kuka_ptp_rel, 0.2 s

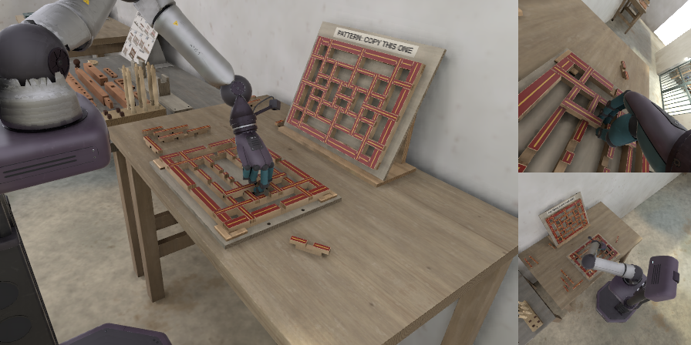R joints -40 73 -51 104 39 31 70, 477 -87 854, -2 11 -99, -5 -99 -11, 9, tips 14 32 125, 23 56 125, 6 57 125, -10 42 56, -22 42 51. Torso joints 783. Base. Camera -10 -769 1377, 51 70 -50, 82 -57 3

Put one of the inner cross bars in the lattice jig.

PTP_REL {A1 -3.45, A2 3.69, A3 -1.81, A4 -0.84, A5 -0.78, A6 1.26, A7 4.33}
GRIP(0.0)
